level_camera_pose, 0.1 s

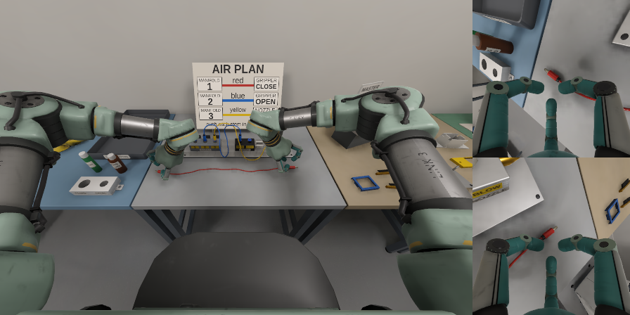R 212 469 421, 57 82 5, 49 -29 -83, 26, tips 0 -21 133, 18 10 132, -18 11 132. L -285 469 394, -56 82 14, 60 28 75, 25, tips 0 21 132, 18 -10 133, -18 -10 132. Base. Head 0 46. Camera 516, 0 72 69, 100 0 0
R553617355557582505549471417026t500500500i500500500m500500500 L429617348444582514560528575025t500500500i500500500m500500500 B500500500 E500500

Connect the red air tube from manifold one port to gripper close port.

R553619355558581506549471418026 L428619348443581514561530574026m499500500
